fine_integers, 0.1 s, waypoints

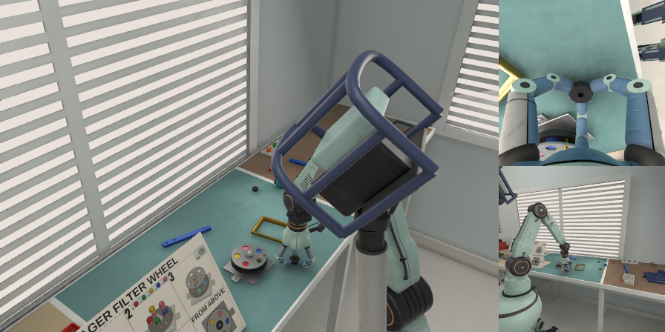R 329 -91 6, -1 1 -100, -61 80 1, 27, tips 0 -23 132, 19 11 132, -18 10 132. Base. Camera -260 769 1017, 57 -62 -53, -73 -68 1
32881,-9125,571,10033,-29701,-147,2740,0,-2281,13196,1861,1076,13181,-1796,1047,13166,0,0,0

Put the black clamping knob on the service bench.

32885,-9128,-29,10275,-29621,-110,1282,0,-1836,12892,998,528,12732,-1026,648,12762,3,-10,0
